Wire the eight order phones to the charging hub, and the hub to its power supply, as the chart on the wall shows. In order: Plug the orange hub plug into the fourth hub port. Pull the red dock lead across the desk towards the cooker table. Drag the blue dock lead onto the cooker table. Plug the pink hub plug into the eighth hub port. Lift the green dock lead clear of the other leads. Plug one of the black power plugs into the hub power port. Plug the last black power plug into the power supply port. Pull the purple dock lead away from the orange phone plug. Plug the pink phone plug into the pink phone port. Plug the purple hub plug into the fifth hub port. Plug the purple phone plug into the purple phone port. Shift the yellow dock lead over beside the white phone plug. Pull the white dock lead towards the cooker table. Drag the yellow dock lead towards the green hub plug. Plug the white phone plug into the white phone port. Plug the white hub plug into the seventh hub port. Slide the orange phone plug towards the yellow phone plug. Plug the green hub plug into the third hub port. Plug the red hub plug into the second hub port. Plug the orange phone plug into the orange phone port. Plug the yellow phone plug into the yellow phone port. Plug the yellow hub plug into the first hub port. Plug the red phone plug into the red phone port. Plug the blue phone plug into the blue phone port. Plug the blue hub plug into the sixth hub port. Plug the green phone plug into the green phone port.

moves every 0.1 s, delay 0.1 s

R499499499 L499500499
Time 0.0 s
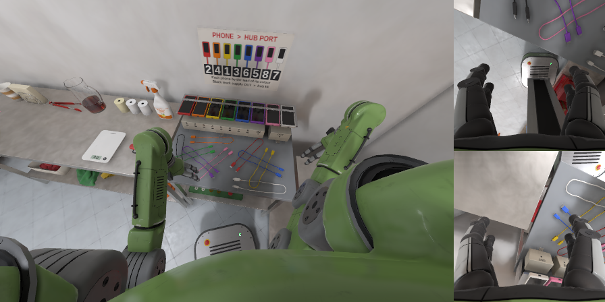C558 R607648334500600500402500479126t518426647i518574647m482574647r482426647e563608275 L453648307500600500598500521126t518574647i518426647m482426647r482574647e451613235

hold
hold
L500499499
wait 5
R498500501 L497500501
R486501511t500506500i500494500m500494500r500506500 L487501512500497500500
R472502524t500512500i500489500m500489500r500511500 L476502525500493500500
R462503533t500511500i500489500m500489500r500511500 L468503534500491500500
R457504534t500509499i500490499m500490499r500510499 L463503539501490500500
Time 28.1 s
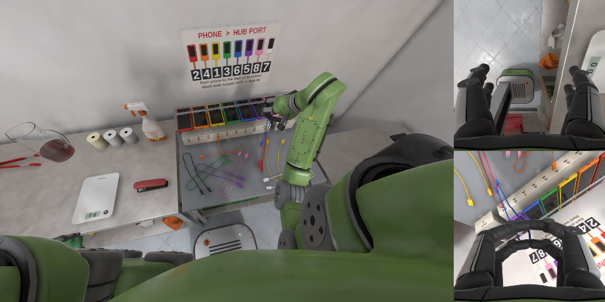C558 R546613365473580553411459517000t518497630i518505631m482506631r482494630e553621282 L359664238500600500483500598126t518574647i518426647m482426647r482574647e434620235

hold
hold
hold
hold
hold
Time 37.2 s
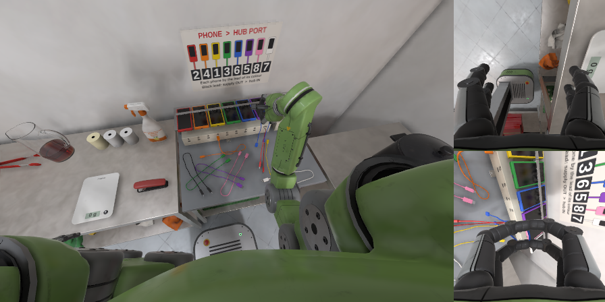C558 R541611367490573567499432574000t518497630i518505631m482506631r482494630e548629283 L359664238500600500483500598126t518574647i518426647m482426647r482574647e434620235

hold
hold
hold
hold
hold
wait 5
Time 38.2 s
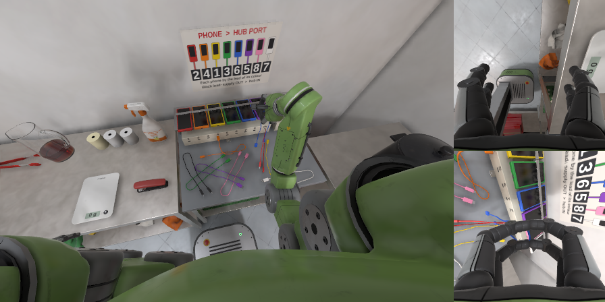C558 R541611367490573567499432574000t518497630i518505631m482506631r482494630e548629283 L359664238500600500482500598126t518574647i518426647m482426647r482574647e434620235

hold
hold
hold
hold
hold
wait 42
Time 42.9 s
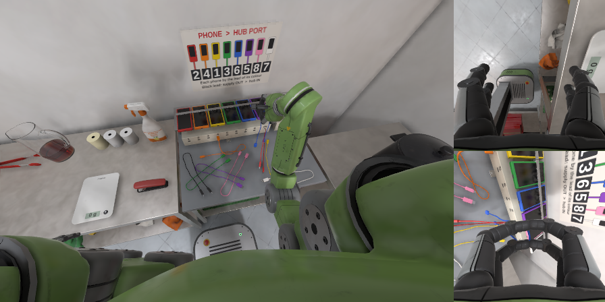C558 R541611367490573567499432574000t518497630i518505631m482506631r482494630e548629283 L359664238500600500482500598126t518574647i518426647m482426647r482574647e434620235

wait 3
R497508498498496498500
R493517498495491496500
R491522498494489495500
R491521498494489495500
R492521498494489496500
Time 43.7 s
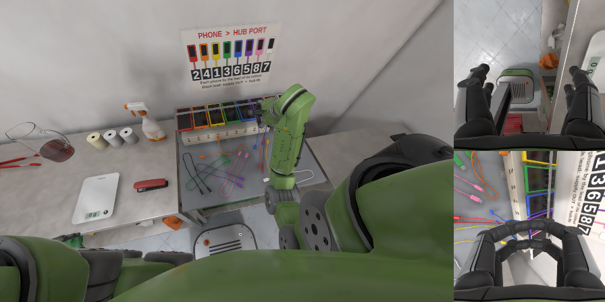C558 R538618366486578561486438577000t518497630i518505631m482506631r482494630e548630282 L359664238500600500483500598126t518574647i518426647m482426647r482574647e434620235

R492521498494489496500
R492521497494490495500
R492519497494491496500
R496511498496494498500
R499503499
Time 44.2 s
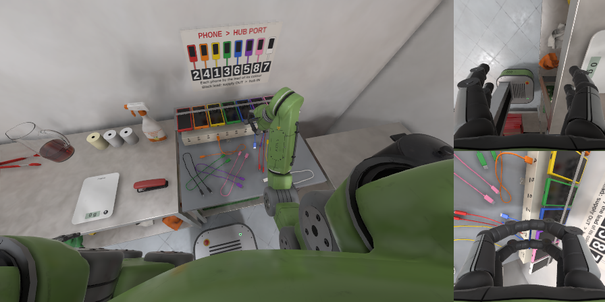C558 R533629365482586548467448579000t518497630i518505631m482506631r482494630e547630281 L359664238500600500482500598126t518574647i518426647m482426647r482574647e434620235

hold
hold
hold
hold
hold
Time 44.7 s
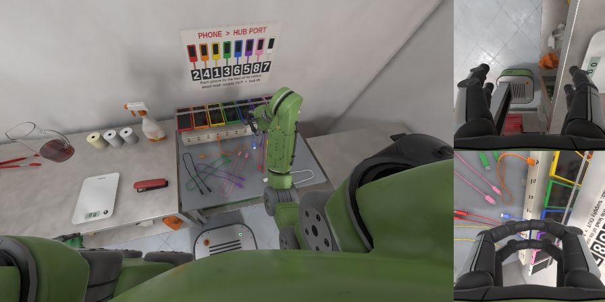C558 R533629365482586548466449579000t518497630i518505631m482506631r482494630e547630281 L359664238500600500482500598126t518574647i518426647m482426647r482574647e434620235

hold
hold
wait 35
R497504497499494498500
R492509495497487496500
R490511494496484496500
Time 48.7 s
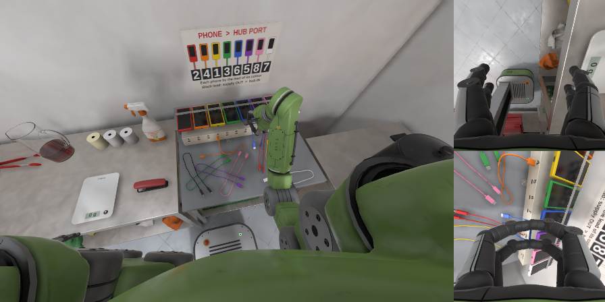C558 R532630365482586547463450578000t518497630i518505631m482506631r482494630e547630281 L359664238500600500483500598126t518574647i518426647m482426647r482574647e434620235

R490512493496484496500
R490512493496484496500
R490511493496484496500
R490510494496484495500
R490511494496485495500
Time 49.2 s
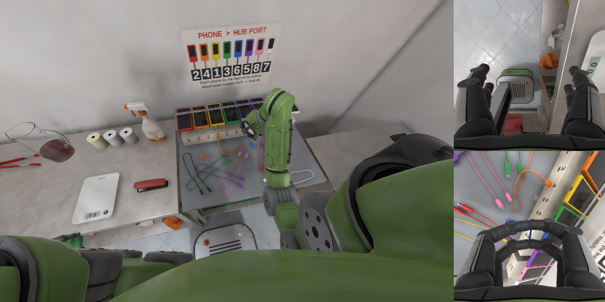C558 R526637362477591534437459566000t517497630i518505631m482506631r482494630e546628281 L359664238500600500483500598126t518574647i518426647m482426647r482574647e434620235

R490511494496485496500
R491510494497485497500
R495506496498491498500
hold
hold
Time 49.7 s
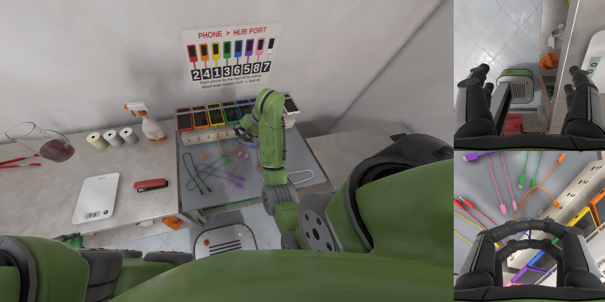C558 R521642359477595522420468551000t517497630i518505631m482506631r482494631e545625281 L359664238500600500483500598126t518574647i518426647m482426647r482574647e434620234

hold
hold
hold
hold
hold
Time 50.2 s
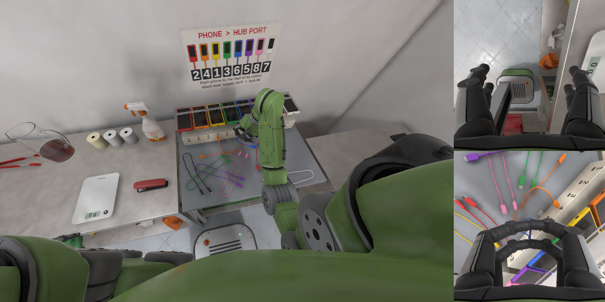C558 R521642359477595522420468551000t517497630i518505631m482506631r482494631e545625281 L359664238500600500482500598126t518574647i518426647m482426647r482574647e434620235

hold
hold
hold
hold
hold
